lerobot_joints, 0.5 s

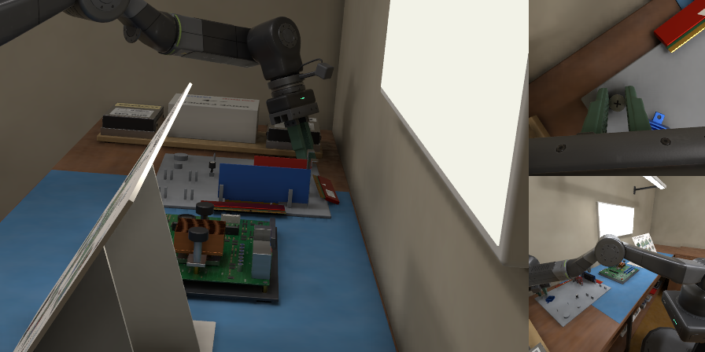R joints -6 81 18 -22 74 74, 871 -51 788, 17 -34 -92, -89 -45 1, 18. Torso joints 379. Base. Camera -111 -1315 1171, 56 79 -26, 83 -56 7
{"j1.pos": -6.4, "j2.pos": 81.0, "j3.pos": 17.6, "j4.pos": -21.8, "j5.pos": 74.5, "j6.pos": 74.1, "grip.pos": 17, "t1.pos": 379.1, "forward.pos": 0.0, "left.pos": 0.0, "turn_left.pos": 0.0}

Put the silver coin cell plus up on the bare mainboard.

{"j1.pos": -3.3, "j2.pos": 63.4, "j3.pos": 43.7, "j4.pos": -21.3, "j5.pos": 64.0, "j6.pos": 69.6, "grip.pos": 0, "t1.pos": 379.2, "forward.pos": 0.0, "left.pos": 0.0, "turn_left.pos": 0.0}
